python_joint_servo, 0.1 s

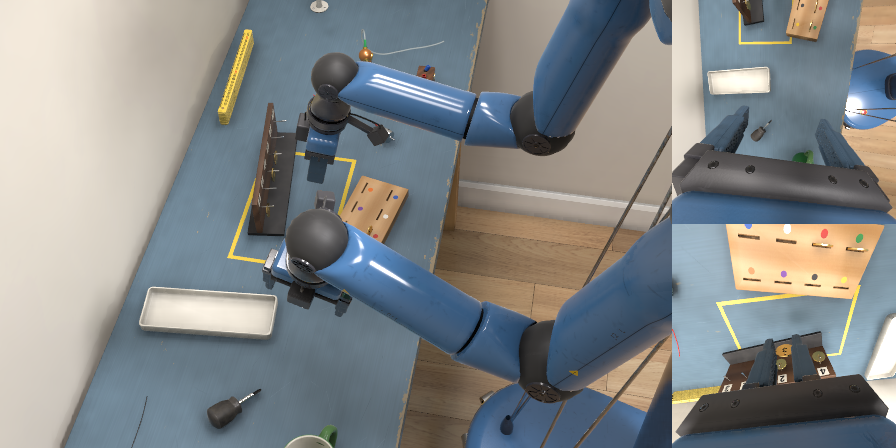R joints 19 6 93 2 -88 -10, 497 -354 101, 19 -3 -98, 16 99 0, 24. L joints -22 15 102 14 -103 95, 505 -17 227, 13 -31 -94, -91 34 -23, 94. Torso joints 801. Base. Camera 412 775 1401, 3 -61 -79, -100 2 -6
right.servo_j([0.338, 0.109, 1.615, 0.034, -1.529, -0.171])
right.gripper.move(0.024)
left.servo_j([-0.392, 0.264, 1.787, 0.245, -1.800, 1.666])
left.gripper.move(0.094)
torso.move(0.801)
base.move(0.000, 0.000, 0.000)

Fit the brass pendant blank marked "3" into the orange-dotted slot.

right.servo_j([0.381, 0.007, 1.747, 0.026, -1.527, -0.108])
right.gripper.move(0.000)
left.servo_j([-0.392, 0.265, 1.785, 0.245, -1.799, 1.666])
